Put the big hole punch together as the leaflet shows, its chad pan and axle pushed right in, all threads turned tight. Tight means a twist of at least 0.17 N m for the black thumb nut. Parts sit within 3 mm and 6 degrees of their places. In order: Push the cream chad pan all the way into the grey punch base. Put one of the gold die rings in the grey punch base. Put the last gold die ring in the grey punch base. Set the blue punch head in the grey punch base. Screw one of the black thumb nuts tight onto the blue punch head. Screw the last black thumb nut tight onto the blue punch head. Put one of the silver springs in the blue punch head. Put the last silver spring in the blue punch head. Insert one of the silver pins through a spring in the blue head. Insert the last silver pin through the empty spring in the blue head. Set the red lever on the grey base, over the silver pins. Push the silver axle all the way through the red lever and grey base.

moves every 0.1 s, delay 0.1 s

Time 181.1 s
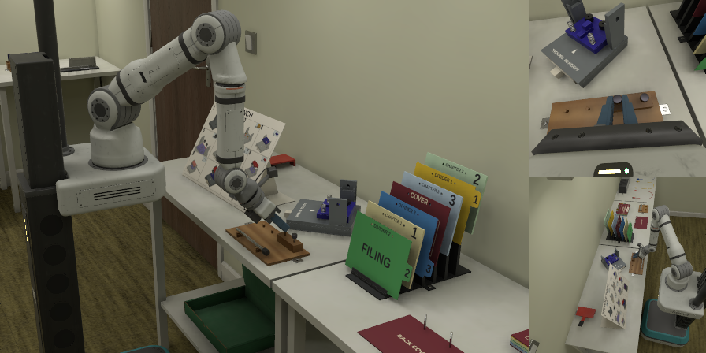C520 R516697692562573530545499411014e470563679

R511469511
R520468521
R528473530
R533482534
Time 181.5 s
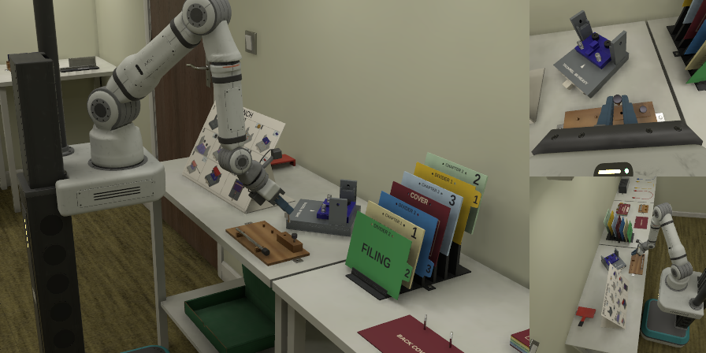C520 R520685696562573530545499411014e465552686

R535490536
R536494537
R535496538
R532499535
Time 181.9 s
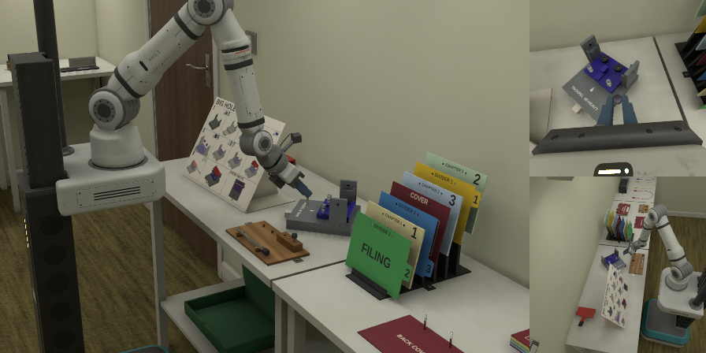C520 R534679710562573530545499411014e467550700

R523506526
R514510515
R506508506
R502503501
